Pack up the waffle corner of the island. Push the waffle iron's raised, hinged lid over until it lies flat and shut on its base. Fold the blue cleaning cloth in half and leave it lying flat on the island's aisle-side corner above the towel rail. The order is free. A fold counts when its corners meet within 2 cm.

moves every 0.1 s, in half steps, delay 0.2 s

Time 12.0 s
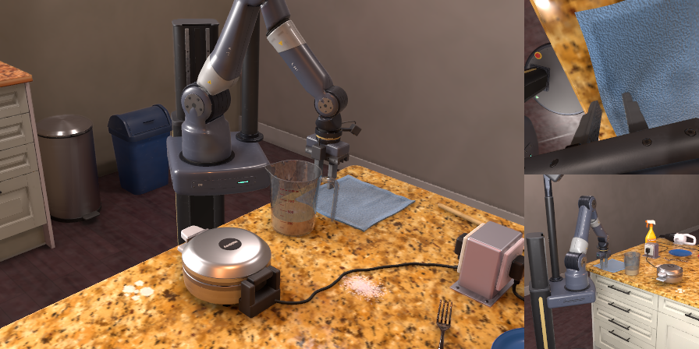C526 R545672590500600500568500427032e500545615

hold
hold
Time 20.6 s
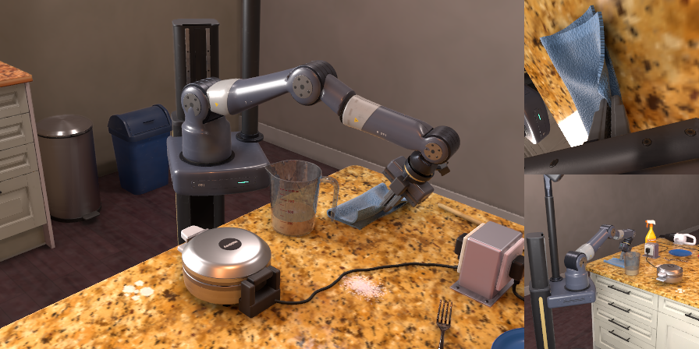C526 R577669554466587537559550437004e532597583

R498498502500500500520
hold
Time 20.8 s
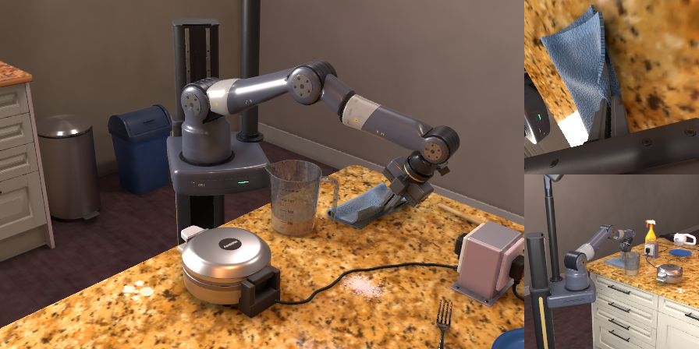C526 R577669555466587537559550437004e532597583

hold
hold
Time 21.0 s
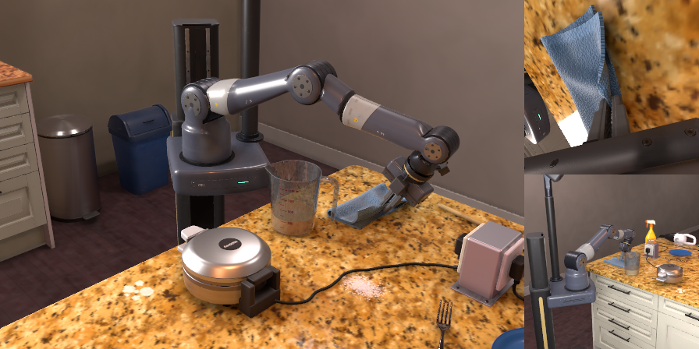C526 R577669555466587537559550437010e532597583

R498498500
R501496496498500498500
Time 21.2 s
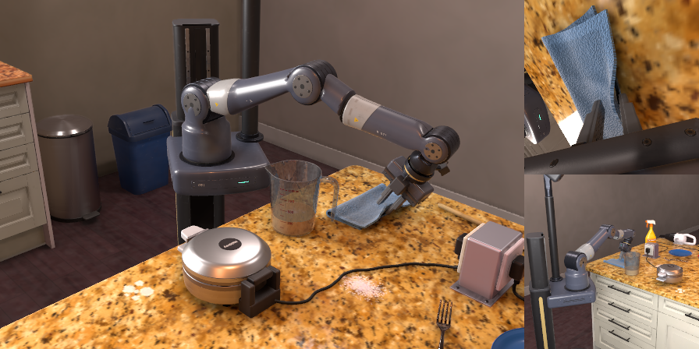C526 R577669555466587537559550437024e532597583

R507494491495500495500
R515490483490500492500
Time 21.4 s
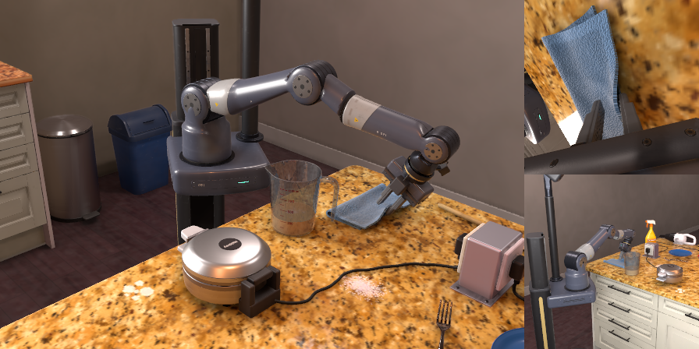C526 R578669555466587537559550437024e532597583

R522484476488500488540
R523478478488500488540
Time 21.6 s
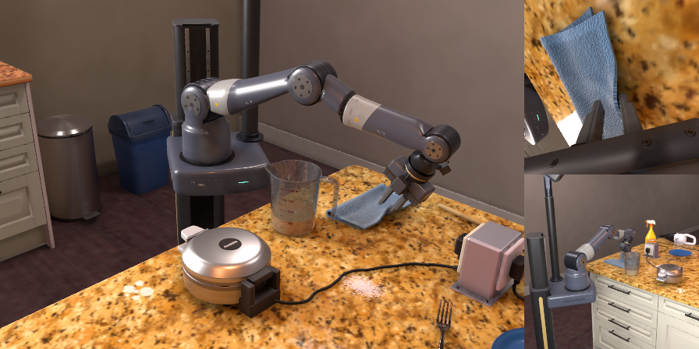C526 R578668553467588535560548436024e532597583

R517472481488500490540
R514464485490500490540
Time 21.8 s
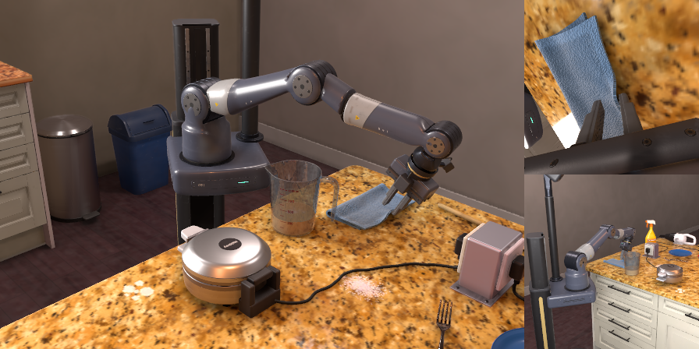C526 R581667551471590531562543434025e532597583

R510456490490500490540
R508442490488500488540
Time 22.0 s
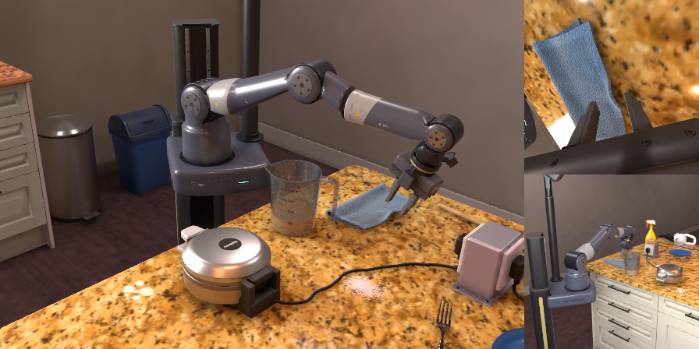C526 R583664548474593527563537432043e532596584

R510424488485500486540
R508420490488500488540
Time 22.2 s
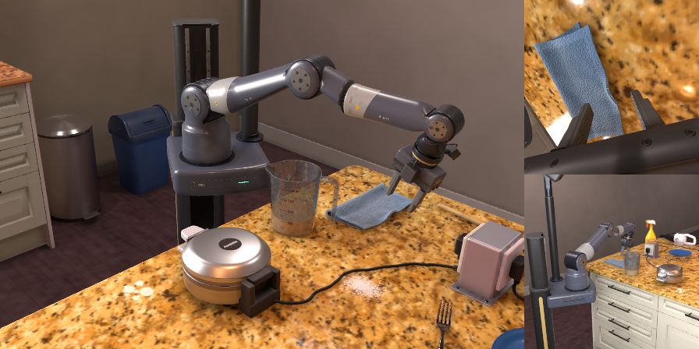C526 R585660547478595524564532431061e531592584

R507428493488500490500
R503446495490500492500
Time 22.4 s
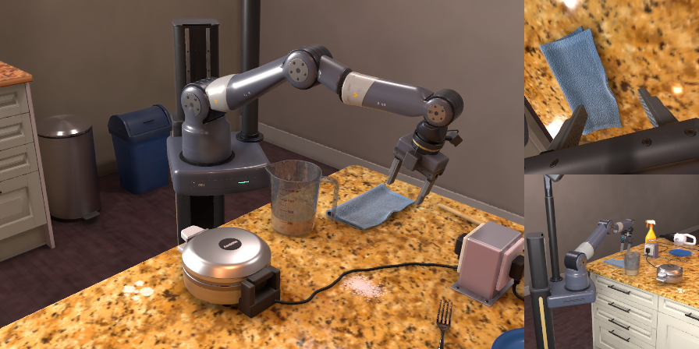C526 R586652545483597518566525429079e529587586

R502466498495500495500
R500484498497500496500
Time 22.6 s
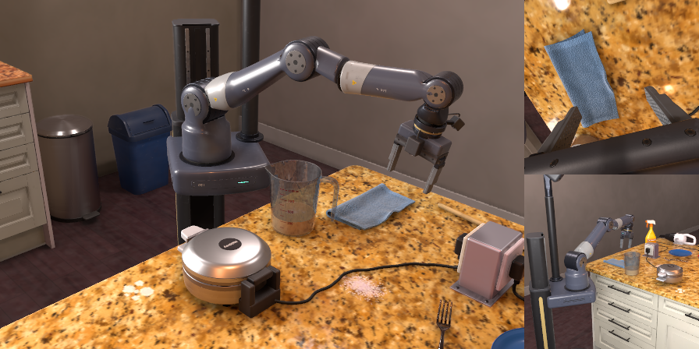C526 R587644544487598514567519428097e527582587

R498494500
hold
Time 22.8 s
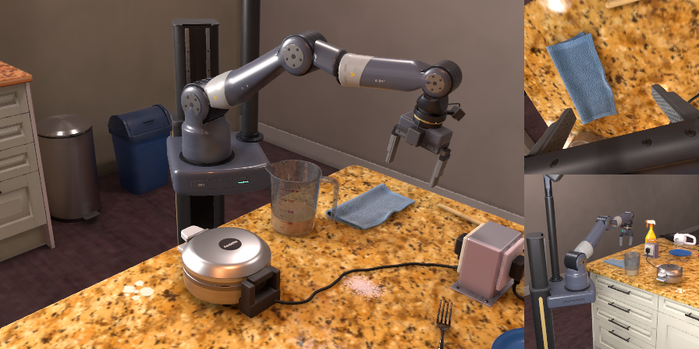C526 R588640544489599512567516428110e526580588

hold
R498500500500496500500
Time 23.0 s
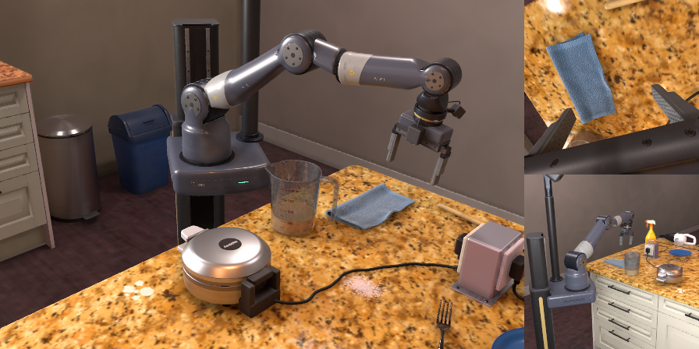C526 R588639544490599511567515428110e526580588

R498502500500492500500
R496508503500484498500
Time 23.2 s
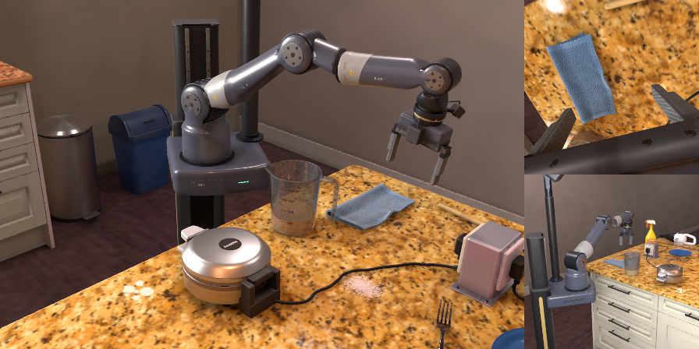C526 R588639544490599511567515428110e526580589

R496512503498478498500
R494514501498472498500
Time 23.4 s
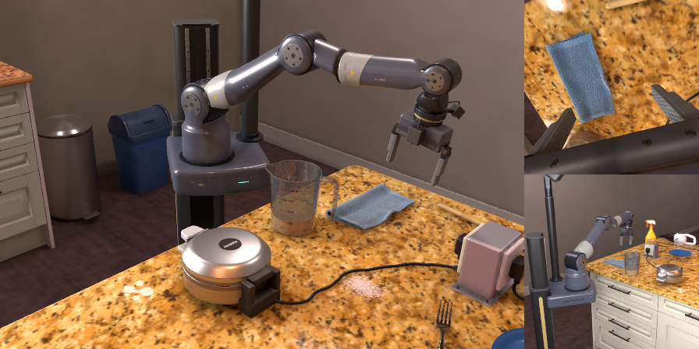C526 R588640544489599511569515430110e526580588

R496516501497466496500
R496516503499464496500
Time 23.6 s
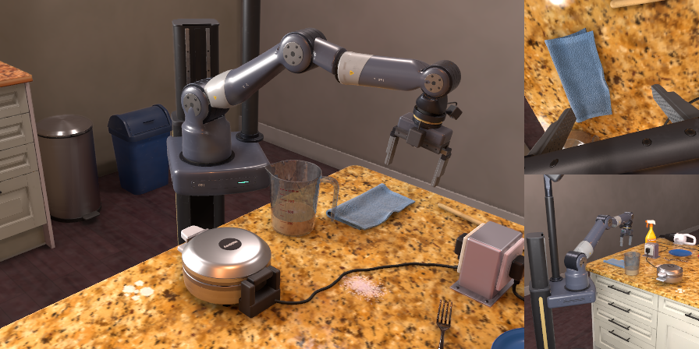C526 R587641544489599509575514435110e526579589

R496516503499466496500
R496518501497466496500
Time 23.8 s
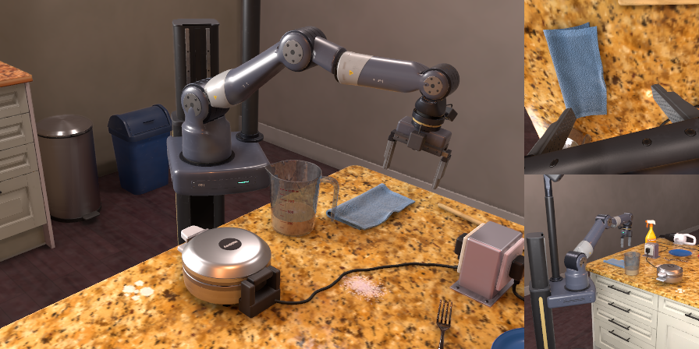C526 R587643544489599507583513446110e526578590

R496518503497464496500
R496516503499466496500
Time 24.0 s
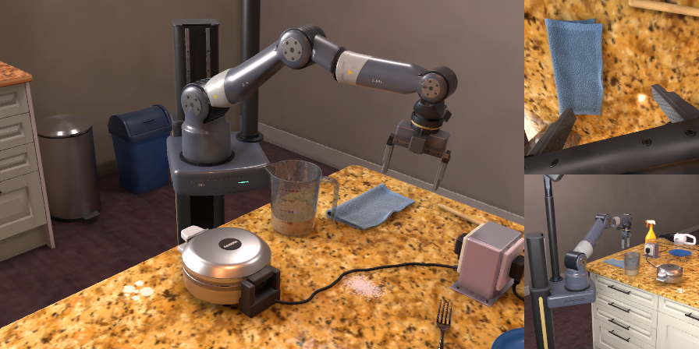C526 R587645544490599506590512457110e525577590

R496516503499466496500
R496518503499466496500
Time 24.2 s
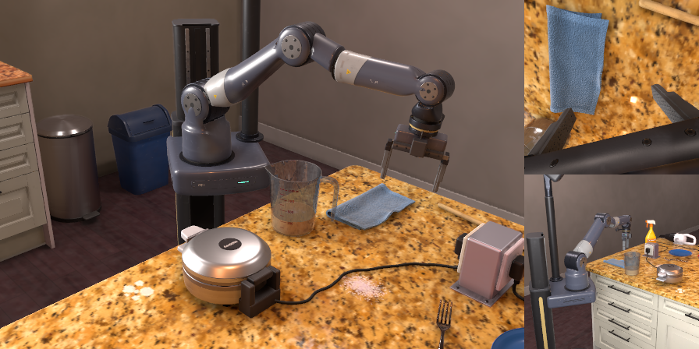C526 R587648544490599503595510470110e525575591

R496518503499464496500
R496516503499464496500
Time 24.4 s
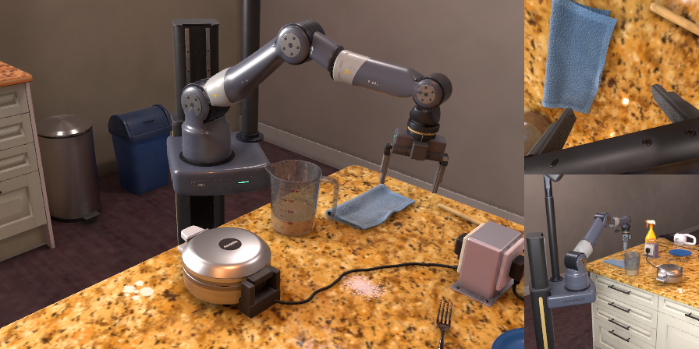C526 R587649544491600502598509482110e524574592

R496516503499466496500
R498518502499466496500
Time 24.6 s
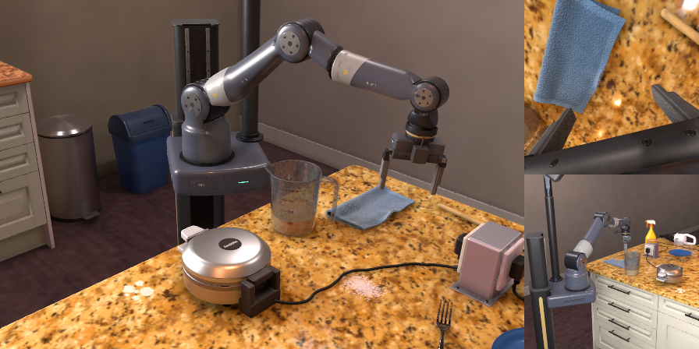C526 R587652544493600500600507496110e524573592

R496518503502466498500
R497516505502466498500
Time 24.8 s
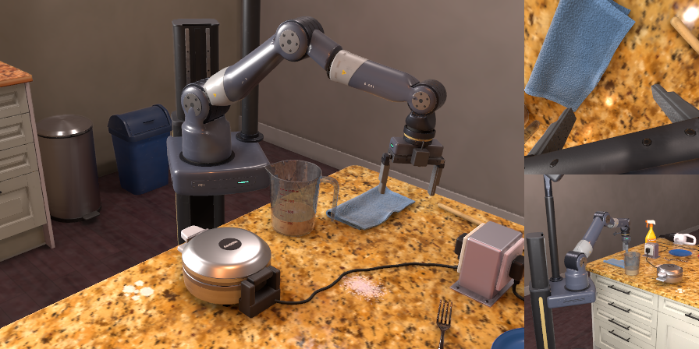C526 R587654544494600499599506509110e523573593

R496518503501464496500
R498518502501464496500
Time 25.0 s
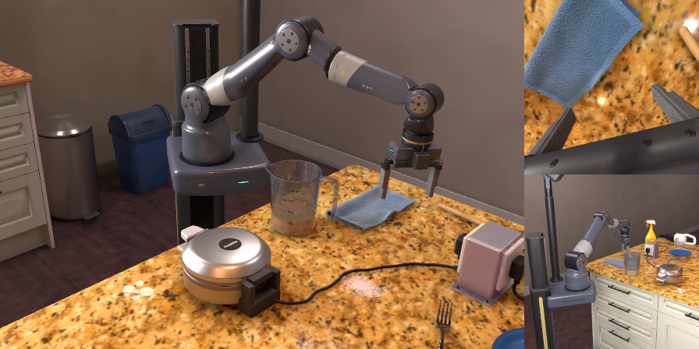C526 R587656544495600499597505523110e523572593

R496518503502466498500
R497518505502466498500
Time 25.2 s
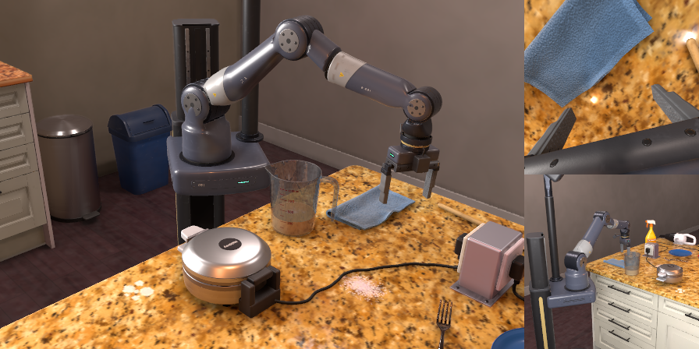C526 R586658545497600499593503536110e523572593

R497518505501468496500
R496522503502472498500
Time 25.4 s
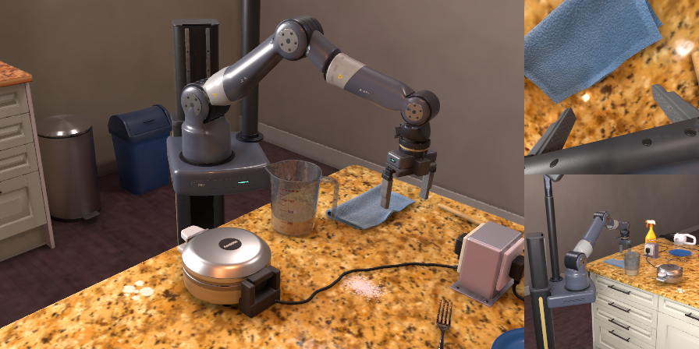C526 R586660545498600499588502548110e523572592

R494528503502478498500
R495538505502484498500
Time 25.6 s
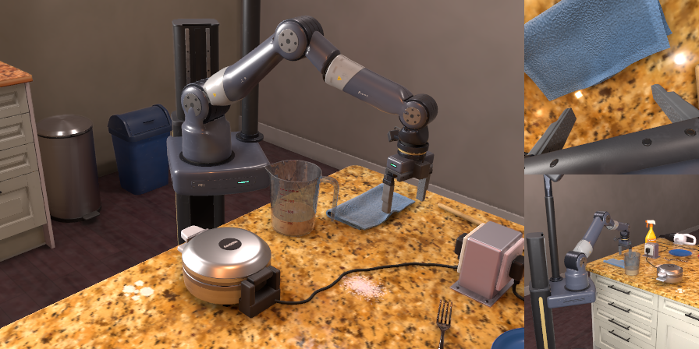C526 R586663545499600500581501559110e523572592

R495540505500488500500
R491532508
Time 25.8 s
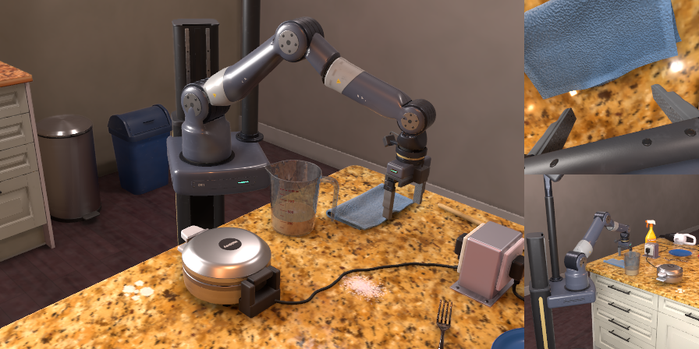C526 R586666546500600500575500566110e523573592

R488518512500496500500
R484504515
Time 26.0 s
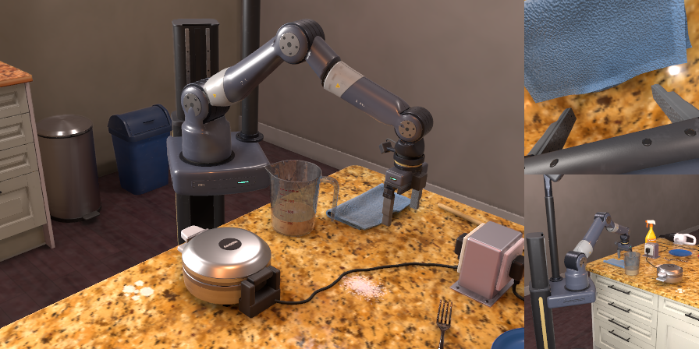C526 R586671546500600500572500570110e524575591

R484500515
R486498515
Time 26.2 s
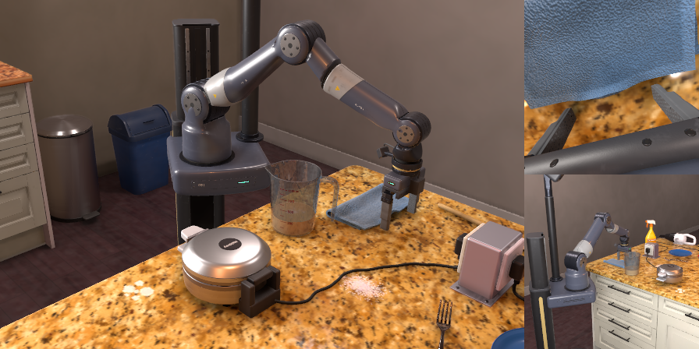C526 R584673547500600500571500571110e524574591

R488498512
R493498507
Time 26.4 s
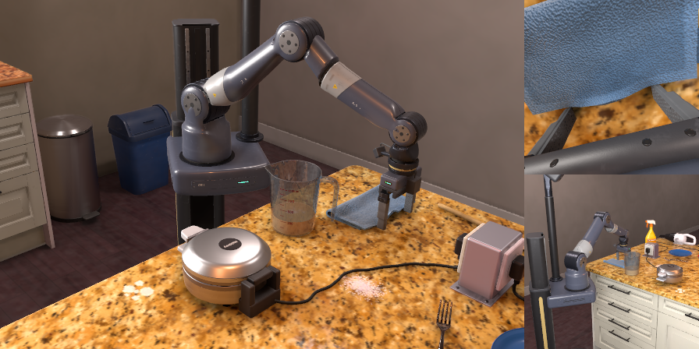C526 R583673549500600500571500571110e523573592

R496498503
hold
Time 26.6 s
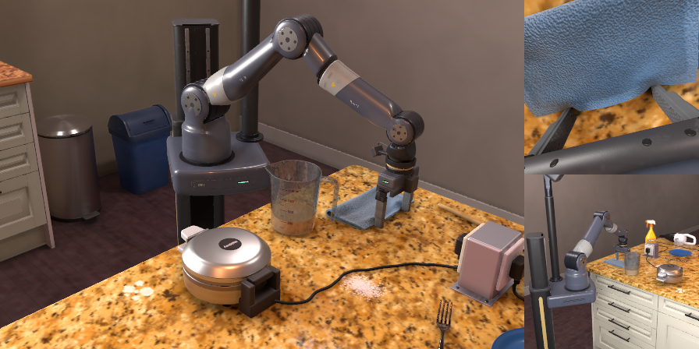C526 R582673550500600500571500571110e523571593

hold
R496494503
R494490503
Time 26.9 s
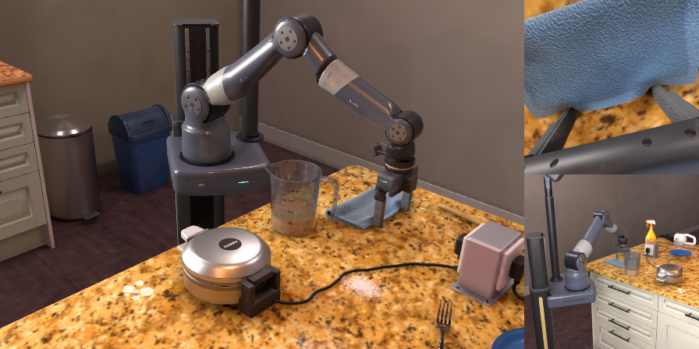C526 R582673550500600500571500571110e522571593

R493488505
R493488507
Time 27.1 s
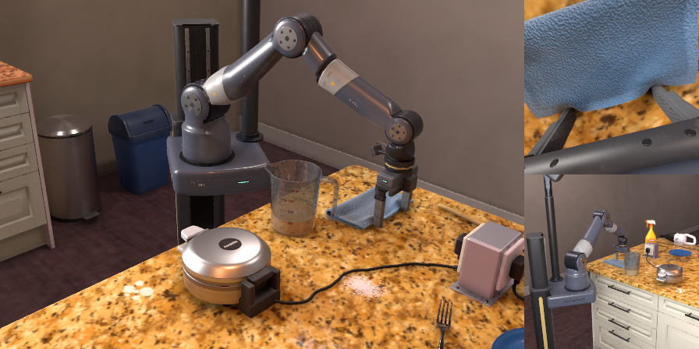C526 R581673550500600500571500571110e522571593

R493490507
R491494508
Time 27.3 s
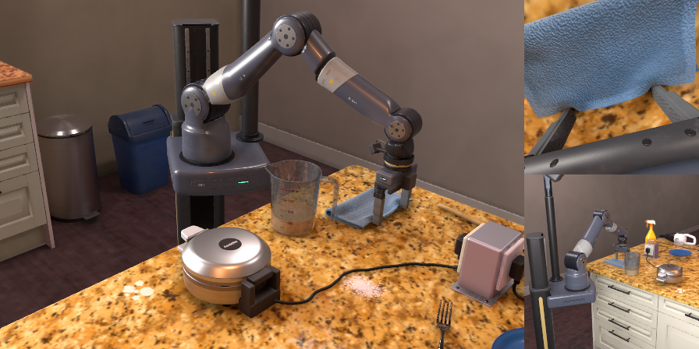C526 R581672551500600500571500571110e522570594

hold
R496496503
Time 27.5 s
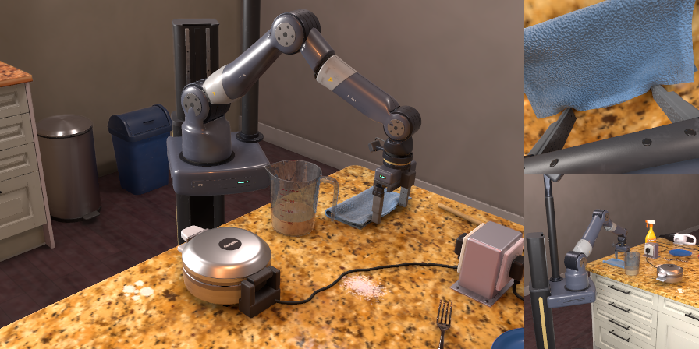C526 R580671552500600500571500571110e521569594

hold
hold
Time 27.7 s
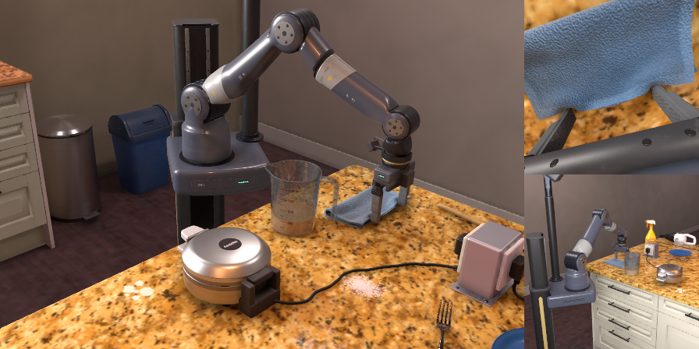C526 R580671552500600500571500571110e521568594

R505498495
R512494488
